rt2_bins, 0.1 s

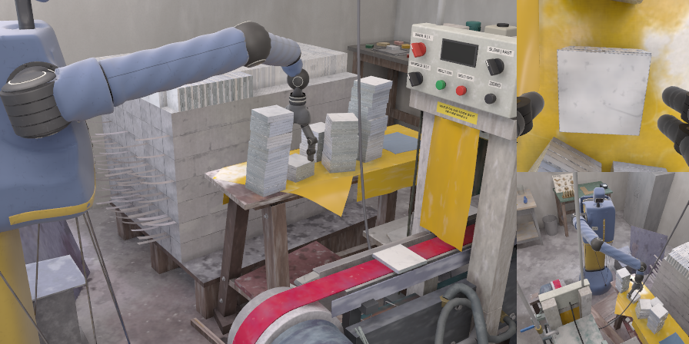R 876 235 917, -1 1 -100, -47 88 1, 114, tips 0 -69 177, 15 67 178, -15 68 178. Base. Camera 221 -1607 1655, 25 89 -39, 96 -27 -1

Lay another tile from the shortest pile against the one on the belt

0 128 127 128 128 128 128 63 128 128 128 128 128 128 128 128 128 128 128 128
